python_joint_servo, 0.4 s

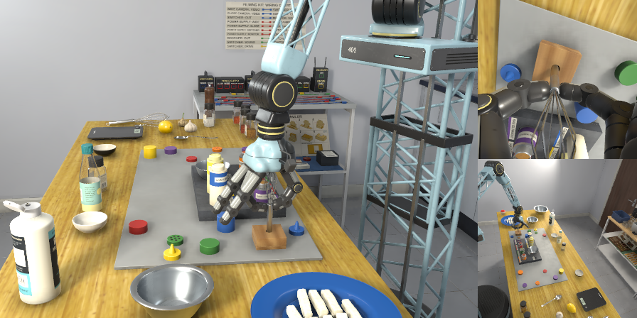R joints -31 59 -11 102 27 22 8, 656 244 994, 0 0 -100, 99 -13 0, 8, tips 0 -20 158, 30 117 164, 0 11 160, -30 115 165. Torso joints 821. Base. Camera 1219 1116 1455, -46 -83 -31, -88 48 2
arm.servo_j([-0.541, 1.023, -0.196, 1.786, 0.468, 0.378, 0.133])
arm.gripper.move(0.008)
arm.move_thumb(0.000, -0.020, 0.158)
arm.move_index(0.030, 0.117, 0.164)
arm.move_middle(0.000, 0.011, 0.160)
arm.move_ring(-0.030, 0.115, 0.165)
torso.move(0.821)
base.move(0.000, 0.000, 0.000)

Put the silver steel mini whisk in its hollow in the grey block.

arm.servo_j([-0.468, 0.892, -0.206, 1.897, 0.445, 0.401, 0.090])
arm.gripper.move(0.000)
arm.move_thumb(0.000, -0.016, 0.156)
arm.move_index(0.030, 0.108, 0.170)
arm.move_middle(0.000, 0.003, 0.156)
arm.move_ring(-0.030, 0.106, 0.171)
